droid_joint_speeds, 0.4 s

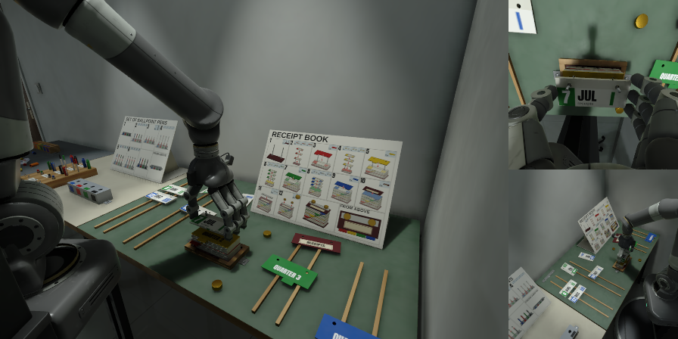R joints 49 0 -2 133 -16 55 53, 279 -279 100, -1 -1 -100, -47 -88 1, 121, tips 0 -73 176, 30 71 179, 0 71 178, -30 71 178. Torso joints 623. Base. Camera -286 -435 449, 93 7 -35, 7 -100 -3

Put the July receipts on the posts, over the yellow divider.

[-0.01, 0.15, -0.01, 0.08, 0.08, -0.27, 0.07, 0.30, 0.000, 0.000, 0.000, 0.000, 0.000, 0.000, 0.000, 0.000, 0.000, 0.000, 0.000, 0.000, 0.000, 0.000, 0.000, 0.000]
